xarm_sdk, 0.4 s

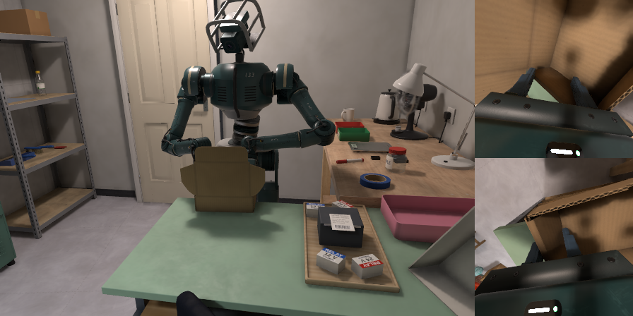R 437 -77 864, 1 -1 -100, -4 100 -1, 35. L 449 109 890, 67 11 -74, -73 -11 -68, 71. Base. Camera 1531 298 1393, -93 -20 -31, -20 98 -3
right.set_servo_cartesian([437.5, -77.3, 863.6, -179.3, 0.4, -177.6])
right.set_gripper_position(267)
left.set_servo_cartesian([448.8, 108.6, 889.9, -137.4, 0.7, -81.1])
left.set_gripper_position(547)
base.move(0.0, 0.0, 0.0)

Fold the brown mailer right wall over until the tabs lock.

right.set_servo_cartesian([437.1, -87.0, 862.5, -180.2, 0.2, -177.5])
right.set_gripper_position(6)
left.set_servo_cartesian([446.1, 108.0, 880.3, -139.5, 0.5, -81.4])
left.set_gripper_position(536)
base.move(0.0, 0.1, 0.0)
